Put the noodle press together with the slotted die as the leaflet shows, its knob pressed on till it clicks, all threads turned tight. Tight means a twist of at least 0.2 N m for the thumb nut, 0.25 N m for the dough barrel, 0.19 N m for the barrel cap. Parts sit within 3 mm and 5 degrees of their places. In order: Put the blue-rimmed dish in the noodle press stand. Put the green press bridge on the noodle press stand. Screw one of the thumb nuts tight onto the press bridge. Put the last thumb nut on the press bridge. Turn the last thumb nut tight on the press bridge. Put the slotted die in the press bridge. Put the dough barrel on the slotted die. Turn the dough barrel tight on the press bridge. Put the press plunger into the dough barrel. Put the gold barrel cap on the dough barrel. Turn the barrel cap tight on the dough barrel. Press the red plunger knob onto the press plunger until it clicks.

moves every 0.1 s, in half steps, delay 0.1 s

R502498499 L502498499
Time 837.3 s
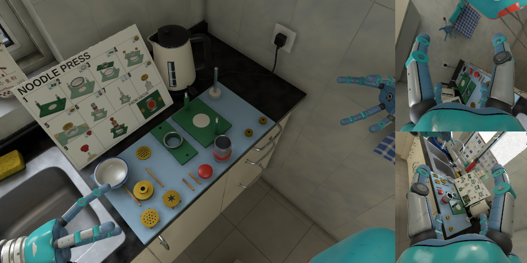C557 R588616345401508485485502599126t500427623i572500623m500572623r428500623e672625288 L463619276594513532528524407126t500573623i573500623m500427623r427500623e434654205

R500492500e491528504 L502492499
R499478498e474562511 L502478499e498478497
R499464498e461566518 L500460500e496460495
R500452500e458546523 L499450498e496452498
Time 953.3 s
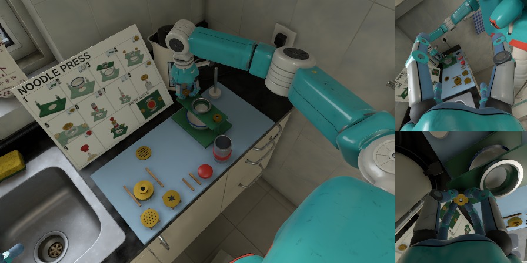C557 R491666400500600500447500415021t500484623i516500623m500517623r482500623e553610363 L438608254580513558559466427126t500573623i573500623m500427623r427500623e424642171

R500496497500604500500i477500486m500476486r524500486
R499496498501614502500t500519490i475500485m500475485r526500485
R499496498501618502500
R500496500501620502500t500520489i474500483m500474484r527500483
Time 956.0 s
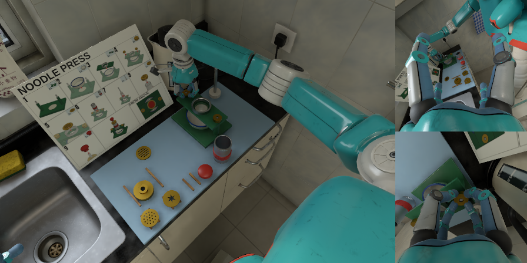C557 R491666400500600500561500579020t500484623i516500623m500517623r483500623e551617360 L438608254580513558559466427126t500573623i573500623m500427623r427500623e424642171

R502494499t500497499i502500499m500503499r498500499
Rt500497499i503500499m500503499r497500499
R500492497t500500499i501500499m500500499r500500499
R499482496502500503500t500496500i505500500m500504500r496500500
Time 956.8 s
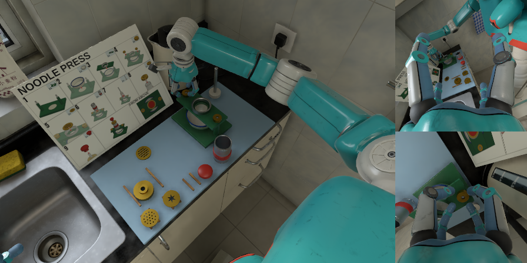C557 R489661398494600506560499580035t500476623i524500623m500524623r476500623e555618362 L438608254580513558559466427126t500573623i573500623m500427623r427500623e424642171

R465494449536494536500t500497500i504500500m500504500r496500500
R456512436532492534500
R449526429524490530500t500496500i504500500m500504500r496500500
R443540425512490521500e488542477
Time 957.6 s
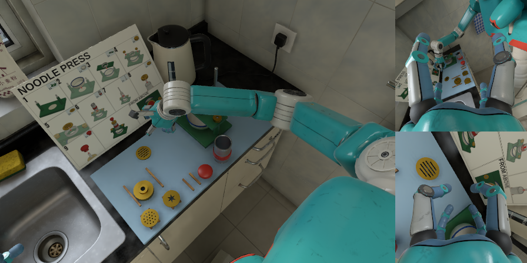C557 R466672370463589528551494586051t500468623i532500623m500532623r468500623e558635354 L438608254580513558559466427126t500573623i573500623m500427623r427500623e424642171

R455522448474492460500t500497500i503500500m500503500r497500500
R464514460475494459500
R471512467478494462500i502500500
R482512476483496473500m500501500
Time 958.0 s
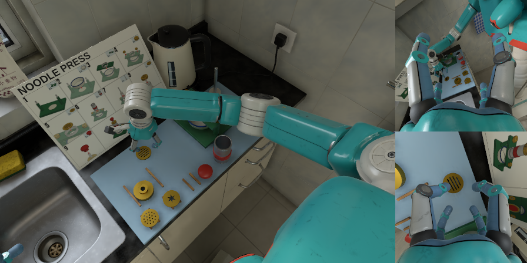C557 R457678359489599508545498589057t500465623i535500623m500535623r465500623e536630347 L438608254580513558559466427126t500573623i573500623m500427623r427500623e424642171

R492510486488498484500
R498504494
hold
hold
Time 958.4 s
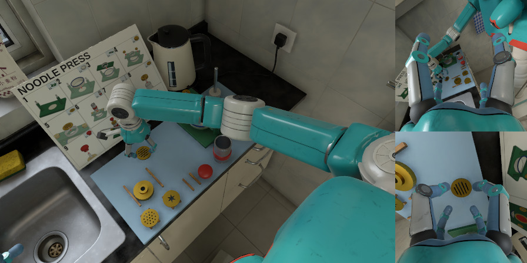C557 R455680356500600500544500590057t500465623i536500623m500535623r465500623e525625341 L438608254580513558559466427126t500573623i573500623m500427623r427500623e424642171

hold
R501508502502500499500
R501518502
R501524502
R503528500
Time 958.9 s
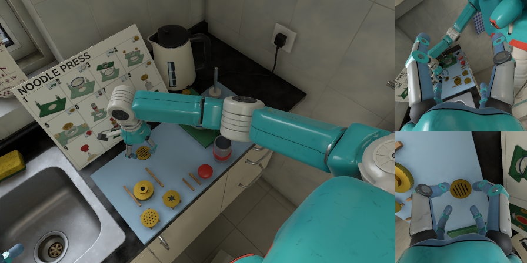C557 R455681357500600501544499590058t500465623i536500623m500535623r465500623e525626341 L438608254580513558559466427126t500573623i573500623m500427623r427500623e424642171

R502528499
R502522499
R502512499
R502506499
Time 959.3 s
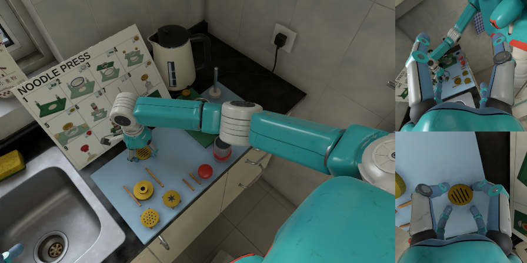C557 R456688357500600501544499590058t500465623i536500623m500535623r465500623e524627339 L438608254580513558559466427126t500573623i573500623m500427623r427500623e424642171

hold
hold
Rt500503500i496500500m500496500r504500500
Rt500504500i495500500m500495500r505500500
hold
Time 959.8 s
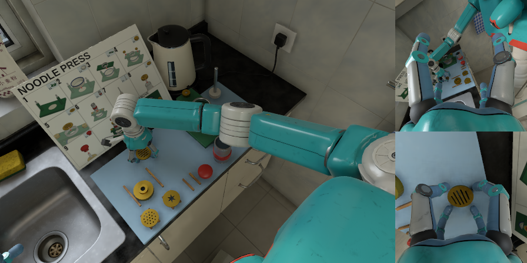C557 R456689357500600501544499590057t500465623i536500623m500535623r465500623e524628338 L438608254580513558559466427126t500573623i573500623m500427623r427500623e424642171

R500500500t500504500i495500500m500495500r505500500
Rt500504500i495500500m500496500r505500500
Rt500504500i495500500m500495500
Rt500498500i495500500m500495500r506500500
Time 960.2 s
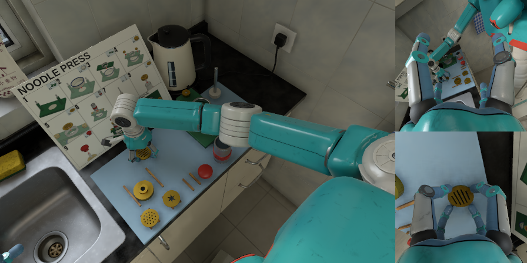C557 R456689357501600500544499590046t500470623i530500623m500529623r466500623e524628338 L438608254580513558559466427126t500573623i573500623m500427623r427500623e424642171

Ri501500500m500501500
Ri501500500m500501500r506500500
Rr506500500
Rr507500499
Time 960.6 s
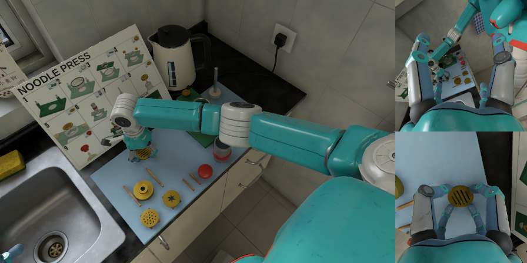C557 R456689357501600501544499590048t500468623i530500623m500529623r469500624e524628338 L438608254580513558559466427126t500573623i573500623m500427623r427500623e424642171

Rr507500499
Rr507500499
Ri498500500m500499500r503500499
Rt500506498i490500497m500491497r511500496
Rt500506499
Rt500505499r510500497
Rt500503500i493500498m500493498r509500498
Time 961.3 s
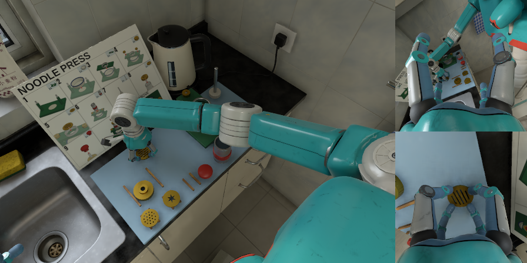C557 R456689357501600501544499590040t500472622i526500622m500525622r473500622e524628338 L438608254580513558559466427126t500573623i573500623m500427623r427500623e424642171

Rt500503500i492500498m500492498r510500498
Rt500503499i491500497m500491497r512500497
Rt500504499i489500497m500489497r513500496
Ri488500496m500488496r514500495
Rt500505498i487500495m500487495r515500494
Ri485500494m500485494r517500494
R502500499t500506497i484500493m500484493r518500492
R502498499t500507497i483500493m500483493r519500492
R502496499t500508497i481500492m500482492r521500491
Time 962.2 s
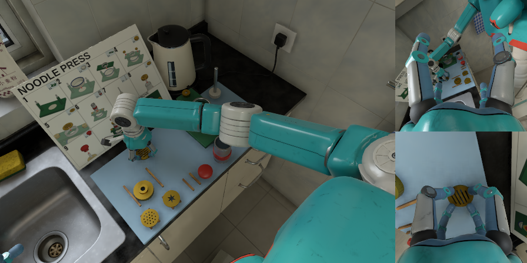C557 R456689357500600501544499590037t500475621i526500622m500525622r473500623e524628338 L438608254580513558559466427126t500573623i573500623m500427623r427500623e424642171

R502492499t500509496i480500491m500480491r522500490
R502486499t500510496i479500490m500479490r523500490
R502482499t500511495i478500489m500478489r524500488
R502474499t500512495i477500489m500477489r525500488
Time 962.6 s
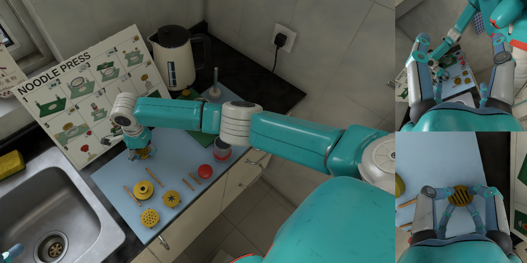C557 R456687357500600501544499590037t500475621i526500622m500525622r473500623e525628339 L438608254580513558559466427126t500573623i573500623m500427623r427500623e424642171

R507462503i475500488m500476488r527500487
R522440514t500513494i474500487m500475487r528500486e525484534
R540424525t500514493i473500486m500474486r529500485
R562424539
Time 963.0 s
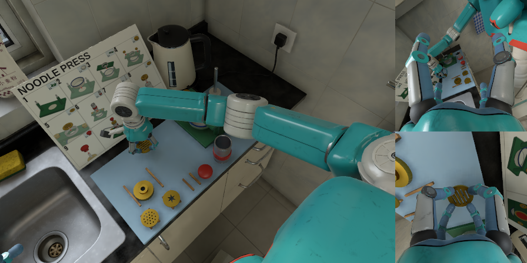C557 R459677359500600501544499590037t500475621i525500622m500525622r473500623e527626343 L438608254580513558559466427126t500573623i573500623m500427623r427500623e424642171

R581434548
R593446557
R596460561e588482550
R599468562499500498500e591472548
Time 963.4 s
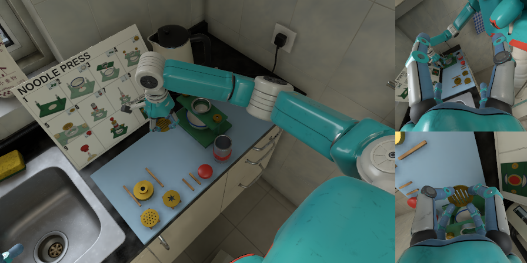C557 R476664370500600501543499590036t500475621i525500622m500525623r473500623e543624354 L438608254580513558559466427126t500573623i573500623m500427623r427500623e424642171

R598474560e589478537
R593484557497500500500e585488525
R585494552
R560504536
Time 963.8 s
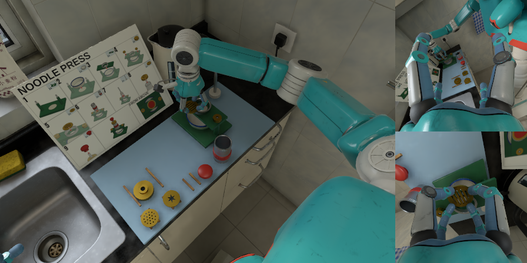C557 R497660383500600500543500590037t500475621i525500622m500525623r473500623e562619363 L438608254580513558559466427126t500573623i573500623m500427623r427500623e424642171

R534510520
R513506508
R504500502
hold
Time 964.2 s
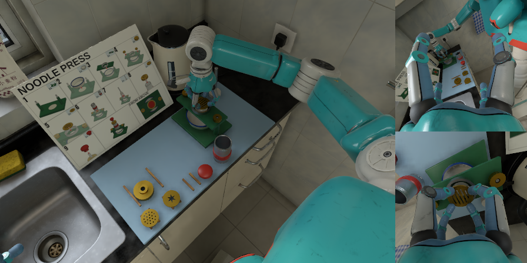C557 R504662387500600500543500590036t500475621i525500622m500525623r473500623e570619364 L438608254580513558559466427126t500573623i573500623m500427623r427500623e424642171

hold
R500498500
R498502501
R498504501
R500504500
R500506497
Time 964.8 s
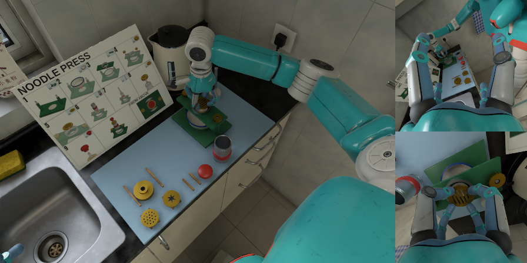C557 R503663387500600500543500590036t500475621i525500622m500525623r473500623e570620364 L438608254580513558559466427126t500573623i573500623m500427623r427500623e424642171

R500506497
R502504499
hold
hold
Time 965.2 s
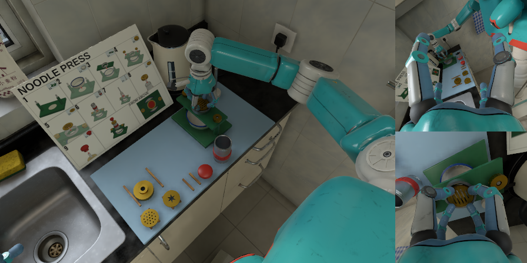C557 R503664387500600500543500590036t500475621i525500622m500525623r473500623e570620363 L438608254580513558559466427126t500573623i573500623m500427623r427500623e424642171

hold
Rt500512495i476500488m500476488r526500487
Rt500504498i488500495m500489495r513500494
Rt500494502i504500500m500504500r497500500
Rt500490502i510500501m500510501r492500501
Rt500489502i511500501m500512501r490500501
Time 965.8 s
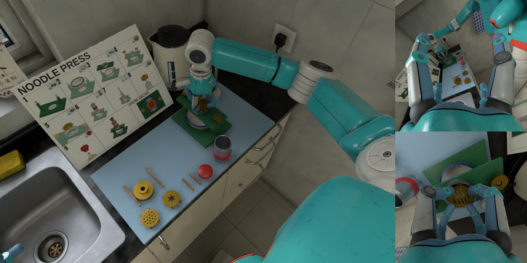C557 R503664387500600500543500590039t500473622i526500622m500525622r473500622e570620363 L438608254580513558559466427126t500573623i573500623m500427623r427500623e424642171

Ri511500501
Rm500504500r494500500
Rt500499500i502500500r496500500
R500492497501496502500t500501500i499500500r499500500
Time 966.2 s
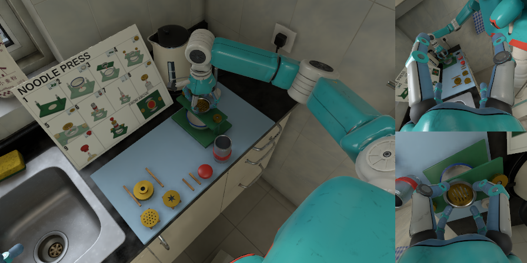C557 R503664387500600500543500590058t500464623i537500623m500536623r464500623e570620363 L438608254580513558559466427126t500573623i573500623m500427623r427500623e424642171

R502480496504488502500r501500500
R506468491512476506500
R512462482523458515500
R518468470533444518500t500499500
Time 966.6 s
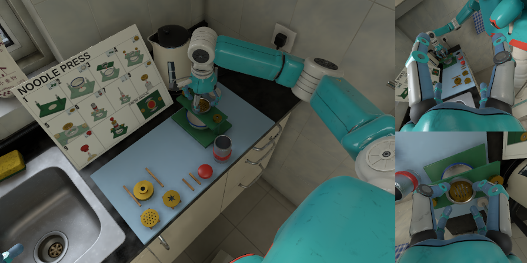C557 R504660386496600507530495595057t500465623i536500623m500535623r464500623e572619364 L438608254580513558559466427126t500573623i573500623m500427623r427500623e424642171

R520476463542436517500
R523488456545430512500i501500500m500501500r499500500
R524496448544424503500
R527502441537418490500t500499500
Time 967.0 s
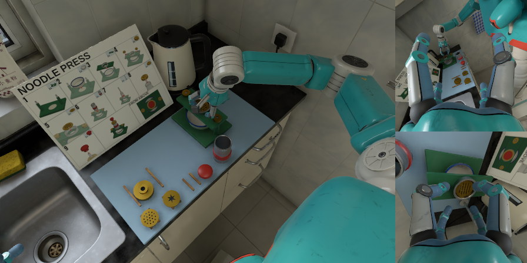C557 R508656378477592531483465592058t500464623i536500623m500536623r464500623e589617364 L438608254580513558559466427126t500573623i573500623m500427623r427500623e424642171

R528506440531416478500
R527510441522414469500i501500500m500501500r499500500
R526510444511414460500
R524508451500418456500t500499500m500501500
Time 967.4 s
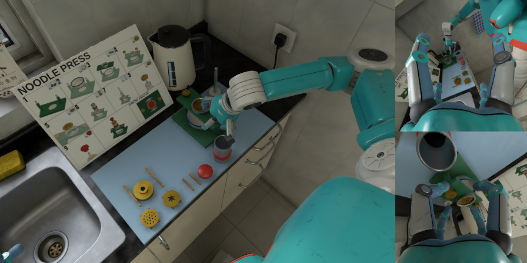C557 R513658365472591532426459553060t500463623i537500623m500536623r463500623e597612363 L438608254580513558559466427126t500573623i573500623m500427623r427500623e424642171

R522508455489422454500
R518508463481430457500
R514510468476438463500
R510512476477450472500
